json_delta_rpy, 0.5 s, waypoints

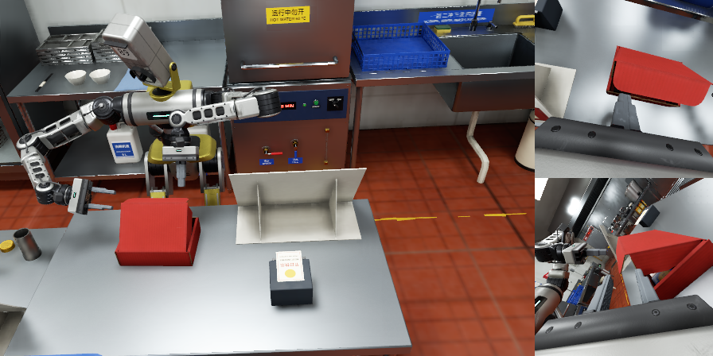R 426 -149 962, 9 99 -14, 76 -16 -63, 40. L 392 85 988, 57 -4 -82, -7 -100 0, 0. Base. Camera 1526 370 1867, -79 0 -61, 3 100 -5

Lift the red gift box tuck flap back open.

{"right": {"position": {"x": 5.3, "y": 18.8, "z": -15.8}, "rotation": {"roll": 9.0, "pitch": 8.6, "yaw": 0.8}}, "left": {"position": {"x": -0.5, "y": 0.0, "z": -0.8}, "rotation": {"roll": 0.1, "pitch": 0.3, "yaw": -0.2}}, "base": {"forward": 0.0, "left": 0.1, "turn_left": 0.0}}
